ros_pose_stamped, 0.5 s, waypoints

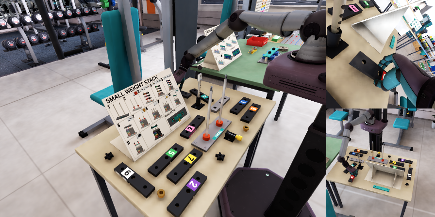R 666 109 50, 11 5 -99, -17 98 3, 40, tips 15 20 124, 24 74 125, 6 74 125, -10 42 56, -22 42 51. Base. Camera -119 850 640, 65 -51 -56, -64 -77 -5
pose: {position: {x: 0.6656, y: 0.1090, z: 0.0504}, orientation: {x: -0.086, y: 0.994, z: 0.022, w: 0.058}}
gripper: {position: 0.0396}
thumb: {thumb_x: 0.0150, thumb_y: 0.0197, thumb_z: 0.1244}
index: {index_x: 0.0238, index_y: 0.0742, index_z: 0.1254}
middle: {middle_x: 0.0060, middle_y: 0.0744, middle_z: 0.1255}
ring: {ring_x: -0.0096, ring_y: 0.0416, ring_z: 0.0564}
little: {little_x: -0.0216, little_y: 0.0415, little_z: 0.0512}
base: {forward: 0.0000, left: 0.0000, turn_left: 0.000}

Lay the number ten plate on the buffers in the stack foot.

pose: {position: {x: 0.6663, y: 0.1084, z: 0.0761}, orientation: {x: -0.113, y: 0.992, z: 0.024, w: 0.056}}
gripper: {position: 0.0250}
thumb: {thumb_x: 0.0190, thumb_y: 0.0610, thumb_z: 0.1082}
index: {index_x: 0.0214, index_y: 0.0521, index_z: 0.1194}
middle: {middle_x: 0.0059, middle_y: 0.0532, middle_z: 0.1179}
ring: {ring_x: -0.0106, ring_y: 0.0436, ring_z: 0.0554}
little: {little_x: -0.0212, little_y: 0.0415, little_z: 0.0511}
base: {forward: -0.0004, left: -0.0001, turn_left: 0.000}
